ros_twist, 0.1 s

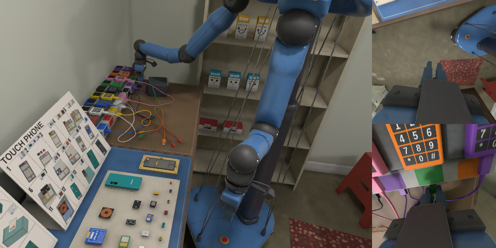R 426 -619 42, 0 0 -100, -39 -92 0, 15. L 324 468 112, 0 0 -100, -72 -70 0, 13. Base. Camera 656 936 792, -28 -78 -55, -96 28 8

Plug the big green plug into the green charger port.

right_twist: {linear: {x: 0.016, y: -0.012, z: 0.005}, angular: {x: 0.00, y: 0.00, z: 0.00}}
right_gripper: {position: 0.000}
left_twist: {linear: {x: 0.000, y: 0.000, z: 0.000}, angular: {x: 0.00, y: 0.00, z: 0.00}}
left_gripper: {position: 0.013}
cmd_vel: {linear: {x: 0.000, y: 0.000}, angular: {z: 0.00}}
